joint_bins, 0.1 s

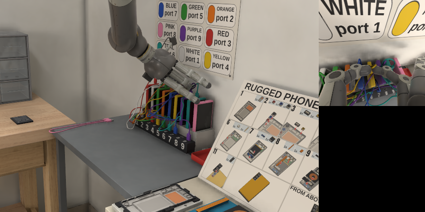R joints 47 68 50 98 60 -62 39, 785 -223 186, 65 -44 -62, -54 -84 4, 1, tips 0 -14 156, 30 120 161, 0 10 159, -30 119 162. Torso joints 913. Base. Camera -263 -810 473, 80 53 -29, 56 -83 4

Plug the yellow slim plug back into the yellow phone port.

128 127 128 129 129 128 128 12 128 126 128 128 129 127 128 130 128 128 130 127 128 128 128 128
